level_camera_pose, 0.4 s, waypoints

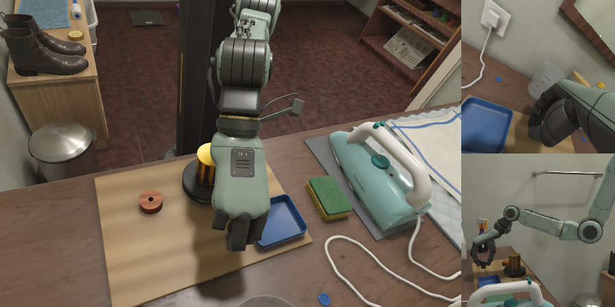R 79 447 234, -2 100 -7, 9 -7 -99, 23, tips 20 34 149, 31 76 151, 8 75 150, -13 52 67. Camera 532, 11 74 66, 99 -15 0
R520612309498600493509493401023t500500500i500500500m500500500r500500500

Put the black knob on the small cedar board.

R520620308500600501492501400008t502513497i499492498m500495499
